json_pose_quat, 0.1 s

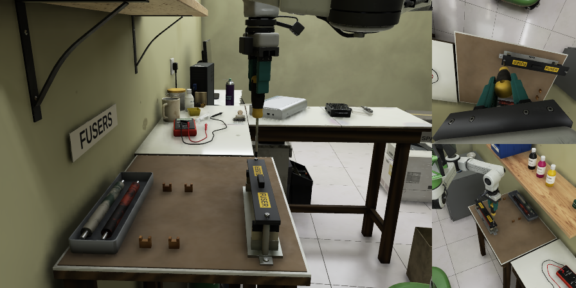R 658 15 266, -1 0 -100, -40 92 0, 31. Base. Camera 698 876 398, 7 -95 -31, -100 -7 0
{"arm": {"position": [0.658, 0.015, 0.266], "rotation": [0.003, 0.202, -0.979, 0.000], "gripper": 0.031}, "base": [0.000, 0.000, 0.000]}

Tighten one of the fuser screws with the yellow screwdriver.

{"arm": {"position": [0.658, 0.015, 0.264], "rotation": [0.003, 0.397, -0.918, 0.000], "gripper": 0.021}}
